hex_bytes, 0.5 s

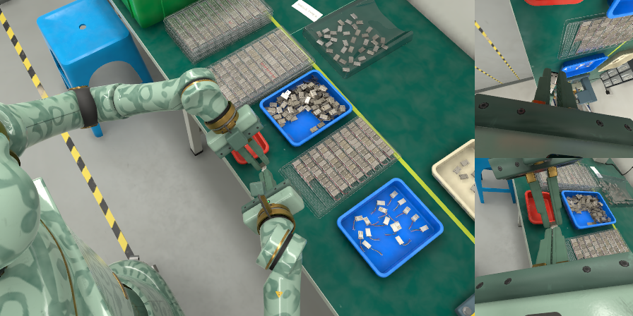R 68 790 319, -6 51 86, 79 -50 35, 0. L 58 805 361, 60 70 -39, 79 -43 44, 11. Camera 915, 1 91 42, 100 -1 0

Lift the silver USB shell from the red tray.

7F47F2829800800800FFF7FA8048048088119BEFFF
